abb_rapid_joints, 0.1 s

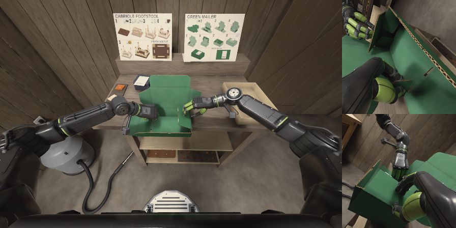R joints 59 46 -66 84 131 -56 -75, 494 -100 949, 3 48 -88, 3 88 48, 23, tips 16 35 121, 22 74 125, 6 72 123, -10 40 64, -21 39 57. L joints 62 46 -76 103 72 -43 -44, 517 106 897, 47 2 -88, -3 100 1, 0, tips 15 -39 123, 24 -51 125, 6 -50 124, -10 -43 56, -22 -42 51. Torso joints 442. Base. Head 0 49. Camera 101 -1 1409, 66 0 -75, 0 -100 0
T_ROB_R: MoveAbsJ [59.3,45.6,-66.4,83.9,130.6,-56.4,-75.2], vmax, fine, tool0;
T_ROB_R: g_MoveTo 23.2;
T_ROB_R: Set_thumb [16.4,34.6,120.6];
T_ROB_R: Set_index [22.4,74.0,124.6];
T_ROB_R: Set_middle [6.2,71.6,122.6];
T_ROB_R: Set_ring [-9.8,40.4,63.8];
T_ROB_R: Set_little [-20.9,38.9,57.3];
T_ROB_L: MoveAbsJ [62.2,46.0,-76.0,102.6,71.9,-43.1,-44.3], vmax, fine, tool0;
T_ROB_L: g_MoveTo 0.0;
T_ROB_L: Set_thumb [15.0,-39.4,123.5];
T_ROB_L: Set_index [24.0,-51.4,125.5];
T_ROB_L: Set_middle [5.7,-50.0,124.4];
T_ROB_L: Set_ring [-9.9,-42.9,55.5];
T_ROB_L: Set_little [-21.8,-41.8,50.7];
Set_torso [442.3];
Set_base [0.0,0.0,0.0];
Set_head [-0.1,48.7];

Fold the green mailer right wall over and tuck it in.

T_ROB_R: MoveAbsJ [58.1,45.4,-67.4,85.3,128.8,-53.4,-74.1], vmax, fine, tool0;
T_ROB_R: g_MoveTo 51.2;
T_ROB_R: Set_thumb [14.9,12.7,124.1];
T_ROB_R: Set_index [24.0,79.3,125.4];
T_ROB_R: Set_middle [6.2,80.0,125.5];
T_ROB_R: Set_ring [-9.9,40.4,66.2];
T_ROB_R: Set_little [-21.0,38.9,59.7];
T_ROB_L: MoveAbsJ [62.2,45.6,-76.2,101.4,72.9,-43.3,-45.1], vmax, fine, tool0;
T_ROB_L: Set_thumb [21.0,-78.6,100.4];
T_ROB_L: Set_index [17.0,-28.5,112.5];
T_ROB_L: Set_middle [4.8,-35.8,116.8];
T_ROB_L: Set_ring [-10.0,-43.2,55.2];
T_ROB_L: Set_little [-21.4,-41.8,50.7];
Set_base [0.0,-0.1,0.0];
Set_head [0.0,48.6];
